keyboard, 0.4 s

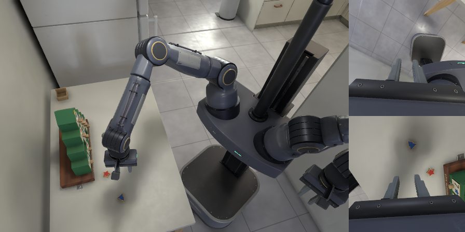R -138 876 390, 1 100 0, -100 1 -8, 34. L 464 718 245, 0 100 0, -68 0 74, 25. Base. Camera 1012, 5 80 60, 100 -7 0

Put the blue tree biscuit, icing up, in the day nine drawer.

R> a5 f40 s53 q30
